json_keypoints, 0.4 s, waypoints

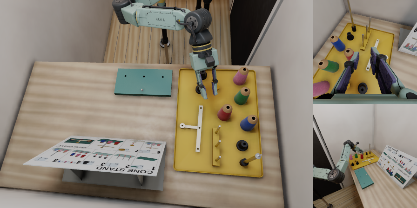R 832 -21 182, 71 9 -70, 13 -99 0, 28. Base. Camera 1151 -163 938, -37 -6 -93, 10 99 -11
{"arm": {"points": [746.3, -31.8, 265.2, 828.5, 3.2, 181.5, 834.7, -44.9, 181.6]}, "base": [0.0, 0.0, 0.000]}

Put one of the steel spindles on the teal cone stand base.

{"arm": {"points": [747.5, -31.5, 264.3, 829.4, 3.6, 180.4, 835.8, -44.4, 180.4]}, "base": [-5.3, -3.8, 0.015]}
